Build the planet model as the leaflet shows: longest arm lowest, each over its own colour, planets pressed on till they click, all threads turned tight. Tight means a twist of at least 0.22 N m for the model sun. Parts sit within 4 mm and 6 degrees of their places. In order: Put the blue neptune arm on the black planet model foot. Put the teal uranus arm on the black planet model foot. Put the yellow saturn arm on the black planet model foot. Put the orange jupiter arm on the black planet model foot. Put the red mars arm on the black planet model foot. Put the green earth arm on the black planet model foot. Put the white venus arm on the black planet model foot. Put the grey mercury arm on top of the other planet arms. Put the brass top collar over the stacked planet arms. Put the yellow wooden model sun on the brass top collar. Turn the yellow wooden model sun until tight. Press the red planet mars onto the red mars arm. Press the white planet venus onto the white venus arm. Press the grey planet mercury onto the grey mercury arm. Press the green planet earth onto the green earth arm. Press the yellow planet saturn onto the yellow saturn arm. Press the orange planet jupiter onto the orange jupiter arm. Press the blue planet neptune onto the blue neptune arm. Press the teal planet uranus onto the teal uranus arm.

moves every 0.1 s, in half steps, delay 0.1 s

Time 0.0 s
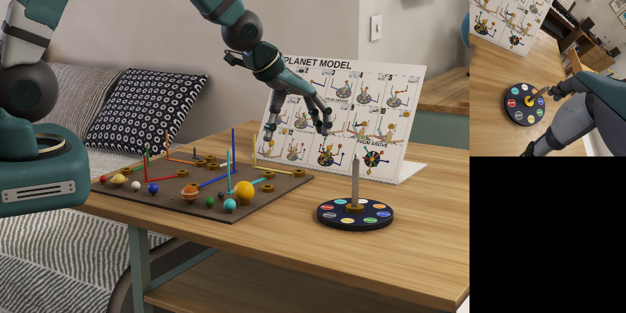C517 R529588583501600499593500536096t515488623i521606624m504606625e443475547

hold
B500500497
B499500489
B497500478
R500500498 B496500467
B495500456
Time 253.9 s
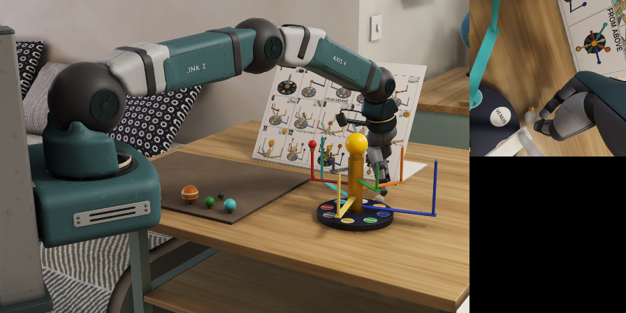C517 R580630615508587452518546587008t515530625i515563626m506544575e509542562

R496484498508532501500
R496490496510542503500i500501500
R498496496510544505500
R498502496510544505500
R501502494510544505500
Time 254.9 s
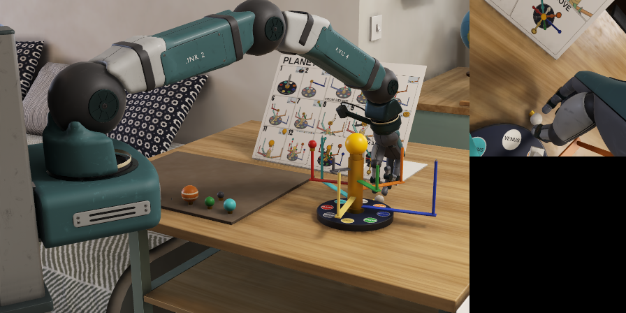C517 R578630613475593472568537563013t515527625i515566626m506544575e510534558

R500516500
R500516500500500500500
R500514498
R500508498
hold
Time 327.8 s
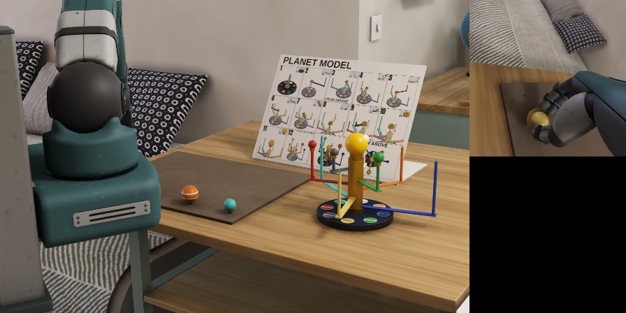C517 R429628648500600500492500600028t515526624i524569625m507568625e438500574

Rt500498501m500502501
Rt500503501i500495500m500497501
R500504498500500500500t500505500
Rt500506500m500496501
R500504498t500501499i500495500m500495500
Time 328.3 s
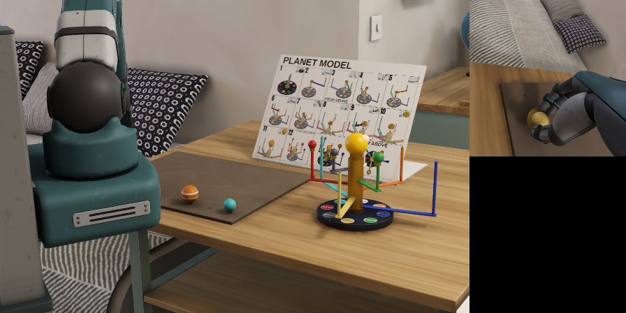C517 R429628648500600500492500600025t515526625i524565625m507566625e438500574

Ri500499500m500495500
Rm500495500
Rt500501500i500501499m500495500
Rt500504499i500496499m500500499
Rt501509499i499495499m500498499
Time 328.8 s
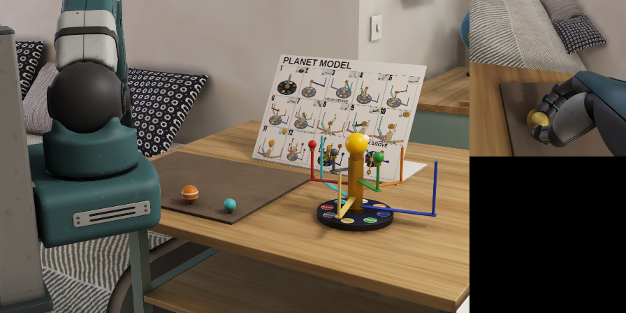C517 R429628648500600500492500600023t515525624i524565626m507562625e438500574

Rt501512498i499494499
Rt501511498m500497499
hold
hold
hold
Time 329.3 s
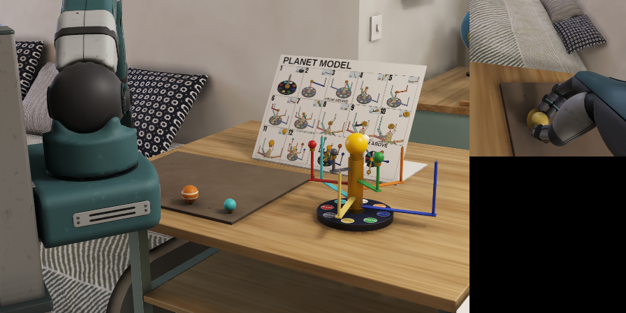C517 R429628648500600500492500600022t515526625i524564626m507562625e438500574

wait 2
R500500498
R500496498
R500488500
R500482500
hold
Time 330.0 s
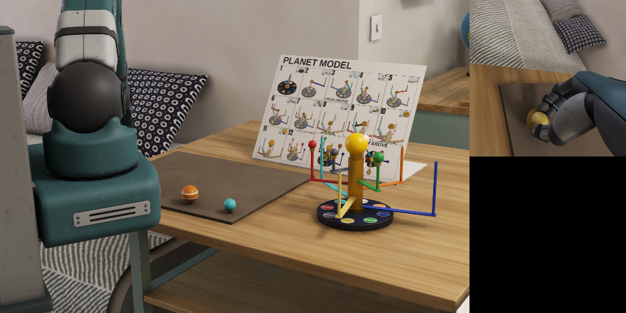C517 R429626648500600500492500600022t515527625i524565626m507562625e438498573

hold
hold
R507486495500502500500
R517474488500504500500
R537470473500508500500
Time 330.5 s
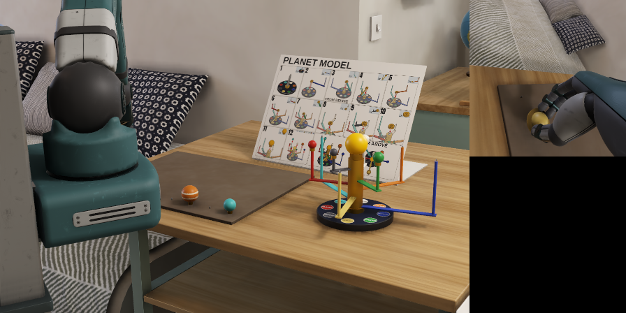C517 R429624647500600500493500600022t515527625i524565626m507562625e439497572

R554474463500510500500
R567474454500514500500
R573474451500516500500
R575476449500516500500
R577480447498518500500
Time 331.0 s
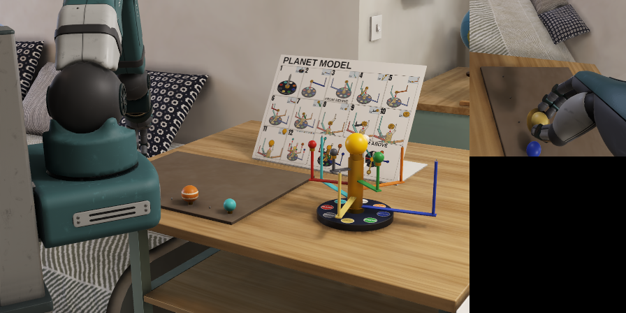C517 R445617637500600501504499600022t515527625i524565626m507562625e445489564

R579484451498518500500
R581484456498518500500
R578482463500518498500
R575482471500518498500
R577484473498518500500
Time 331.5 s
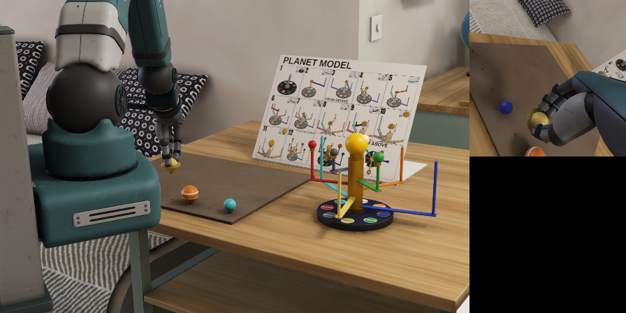C517 R464612625500600501521499598022t515527624i524565626m507562625e453483555

R581482472498520500500
R585480470500520500500
R589480469500522498500
R592480467500522500500
R592480463500522500500
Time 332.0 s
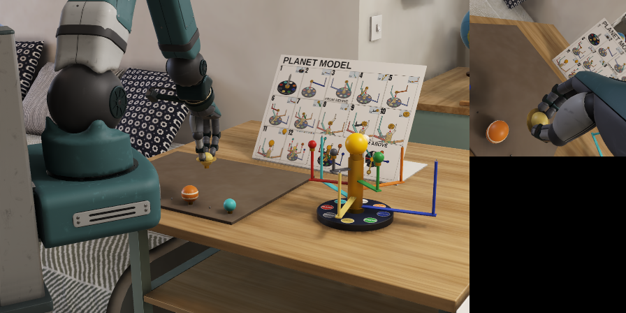C517 R485607618500600500539500592022t515527624i524565626m507562625e459480548

R591480457500524500500
R589480452500524500500
R589480448498522498500
R588480444498524498500
R586480440500524500500
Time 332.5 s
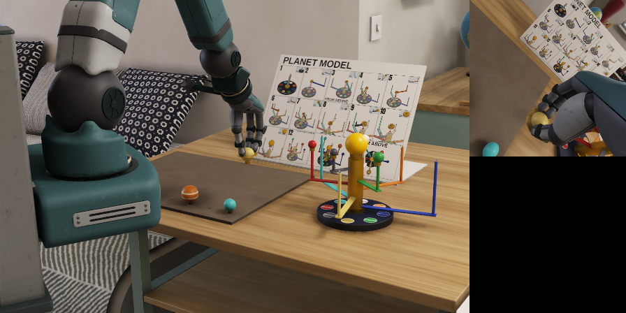C517 R510601605500600500559500580021t515527624i524565626m507562625e465477538

R583480436500524498500
R581480434500524498500
R575480433498524500500
R567482436498520500500
R558484439498518498500
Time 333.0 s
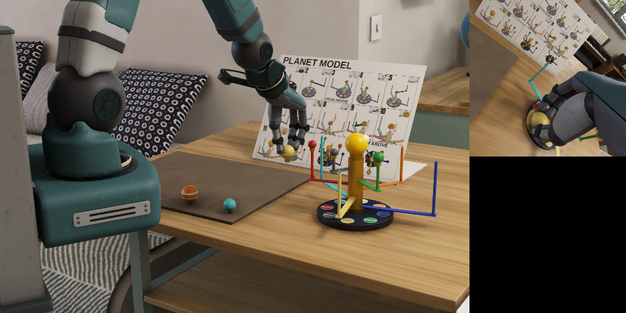C517 R527596591499600500574500567021t515527624i524565626m507562625e468475531

R556484437500520498500
R559482431500522500500
R560482425498522500500
R558482423498522500500
R551484433500518498500
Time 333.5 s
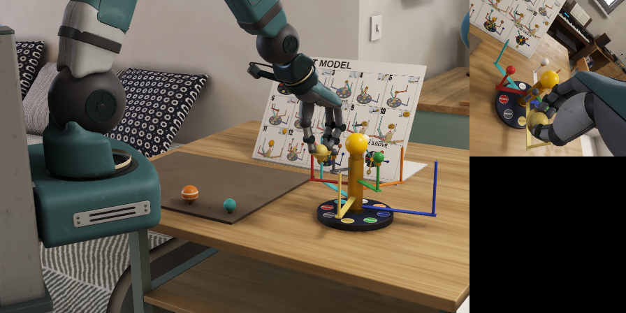C517 R543592572499600500586500551021t515527624i524565626m507562625e469474523

R539488446500514498500
R523494468498508500500
R509498487
hold
hold
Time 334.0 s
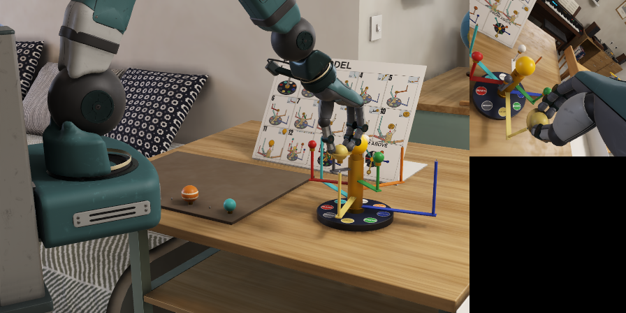C517 R548590565500600500589500545021t515527624i524565626m507562625e470474521

hold
R500500498
hold
R500500498
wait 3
R500512500
R498522500
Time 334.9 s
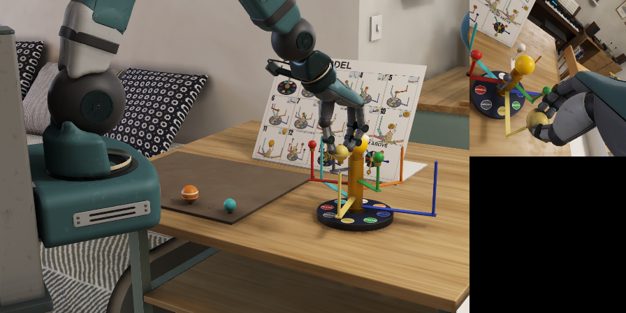C517 R548590565500600500589500545021t515527624i524565626m507562625e470474521

R498522500
R500516500
R500508500
hold
hold
